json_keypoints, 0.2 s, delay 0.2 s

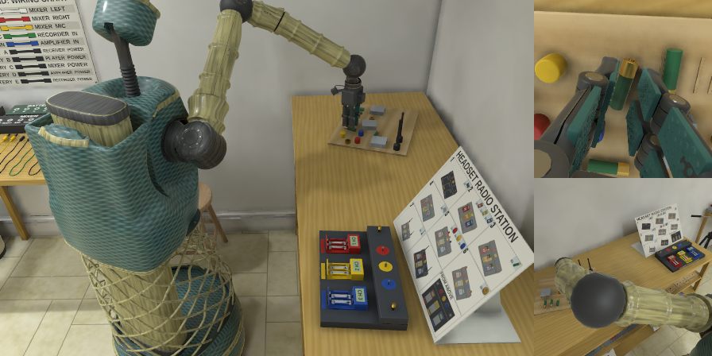R 673 -507 48, 0 0 -100, 99 -16 0, 20. Base. Camera -880 -1000 901, 71 41 -57, 47 -88 -5
{"arm": {"points": [672.9, -506.9, 168.2, 652.9, -503.7, 48.3, 692.2, -509.8, 48.1]}, "base": [0.0, 0.0, 0.000]}

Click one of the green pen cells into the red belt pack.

{"arm": {"points": [673.1, -506.4, 152.1, 653.2, -503.0, 32.2, 692.4, -509.5, 32.1]}, "base": [-0.1, 0.0, 0.000]}
